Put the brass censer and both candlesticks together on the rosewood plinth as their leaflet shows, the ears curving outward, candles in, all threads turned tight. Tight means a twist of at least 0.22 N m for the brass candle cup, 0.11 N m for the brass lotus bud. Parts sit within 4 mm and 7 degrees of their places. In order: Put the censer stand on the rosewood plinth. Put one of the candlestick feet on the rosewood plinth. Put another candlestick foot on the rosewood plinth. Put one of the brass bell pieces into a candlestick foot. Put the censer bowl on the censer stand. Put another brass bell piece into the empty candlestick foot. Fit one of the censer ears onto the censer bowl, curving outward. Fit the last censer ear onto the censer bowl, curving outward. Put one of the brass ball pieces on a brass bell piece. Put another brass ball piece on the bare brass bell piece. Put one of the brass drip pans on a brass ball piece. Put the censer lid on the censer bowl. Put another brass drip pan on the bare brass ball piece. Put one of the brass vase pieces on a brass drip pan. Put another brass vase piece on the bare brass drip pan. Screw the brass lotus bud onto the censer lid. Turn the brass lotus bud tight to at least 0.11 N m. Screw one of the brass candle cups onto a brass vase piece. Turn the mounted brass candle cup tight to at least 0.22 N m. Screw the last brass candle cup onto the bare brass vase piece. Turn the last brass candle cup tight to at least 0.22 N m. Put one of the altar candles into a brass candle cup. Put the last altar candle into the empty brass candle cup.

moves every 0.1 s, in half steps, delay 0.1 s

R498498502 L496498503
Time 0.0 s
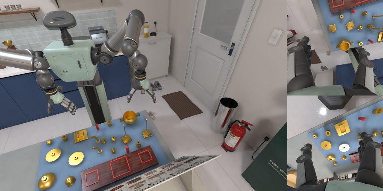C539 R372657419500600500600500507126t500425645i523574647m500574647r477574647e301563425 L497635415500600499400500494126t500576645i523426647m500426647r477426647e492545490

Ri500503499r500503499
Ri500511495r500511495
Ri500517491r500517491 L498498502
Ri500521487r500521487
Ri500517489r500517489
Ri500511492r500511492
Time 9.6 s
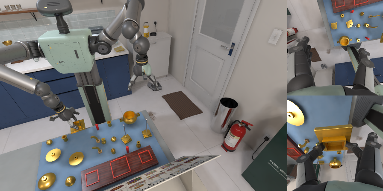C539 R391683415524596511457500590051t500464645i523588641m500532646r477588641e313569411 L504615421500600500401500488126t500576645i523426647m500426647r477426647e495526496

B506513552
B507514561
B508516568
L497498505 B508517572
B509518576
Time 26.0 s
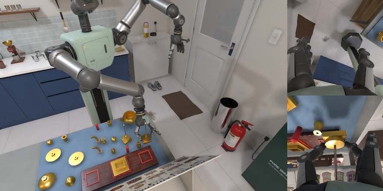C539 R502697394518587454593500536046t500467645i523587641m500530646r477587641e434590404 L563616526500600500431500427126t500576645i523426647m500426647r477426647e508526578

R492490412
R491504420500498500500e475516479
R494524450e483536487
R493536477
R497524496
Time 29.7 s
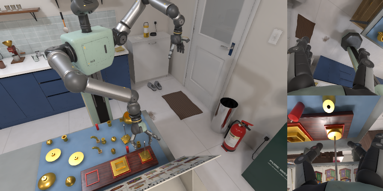C539 R497691381520587455592499540068t500457645i523599632m500542646r477599632e424588394 L563616526500600500431500427126t500576645i523426647m500426647r477426647e507526578

R469412547500486500500e472440485
R460426543500468502500i500504497r500504497
R452446535500450502500
R450466525500442500500
R453480518502440500500i500501499r500501499
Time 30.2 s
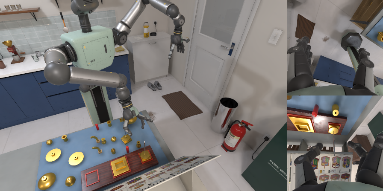C539 R486671393534587464573500568068t500456645i523602629m500542646r477602629e406572386 L563616526500600499431500427126t500576645i523426647m500426647r477426647e508526578

R456490513502440500500e399494466
R458492513500438500500e398498472
R460492513500438500500e399504478
R460494513502438500500e407510485
R457494511502438500500
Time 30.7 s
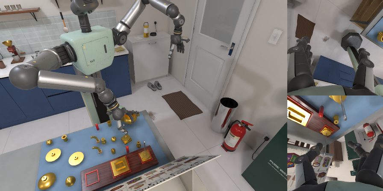C539 R476669397548587488525500597068t500456645i523603629m500542646r477603629e379572379 L563616526500600499431500427126t500576645i523426647m500426647r477426647e508526578

R459494511500438498500e421524494
R459496511500438498500e432524498
R461500510500438500500
R463506510500440500500
R464518512500440500500
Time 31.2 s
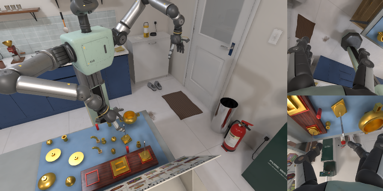C539 R466668399548587513473500596068t500456645i523603629m500542646r477603629e364575378 L563616526500600500431500427126t500576645i523426647m500426647r477426647e508526578

R468548511500448500500
R473578508500462500500e513544493
R485594505500480500500
R492598502500492500500
R498582500
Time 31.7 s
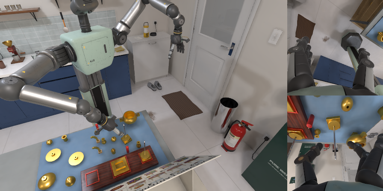C539 R460689402541586530442500581068t500456645i523603629m500542646r477603629e366586377 L563616526500600500431500427126t500576645i523426647m500426647r477426647e508526578

R498564500
R498534502
hold
hold
hold
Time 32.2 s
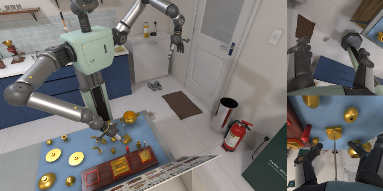C539 R460698402541586529442500581068t500456645i523603629m500542646r477603629e369591377 L563616526500600500431500427126t500576645i523426647m500426647r477426647e508526578

hold
hold
R500498500
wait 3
R507514505500496500500
R518530508500494500500
R523540514500494500500
